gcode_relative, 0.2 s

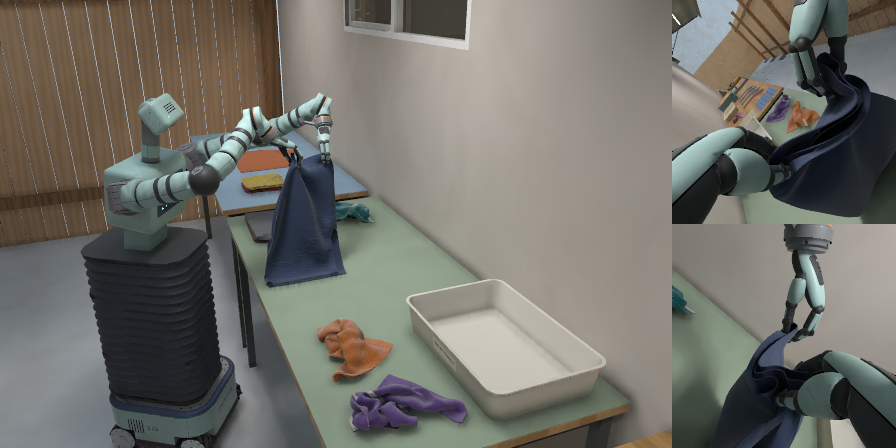R 557 41 389, 6 3 -100, 94 35 7, 0, tips 14 52 100, 18 65 105, 3 63 106. L 655 139 388, 2 -5 -100, -38 92 -6, 0, tips 15 -54 99, 18 -66 105, 4 -66 105. Base. Camera 1120 -1729 939, -21 90 -38, 98 21 -3

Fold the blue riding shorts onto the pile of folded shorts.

T1 G91 G1 X4.2 Y-16.1 Z28.6 A0.0 B0.3 C3.3 S0.0
T2 G91 G1 X-1.1 Y-10.9 Z28.6 A0.0 B0.2 C3.6 S0.0
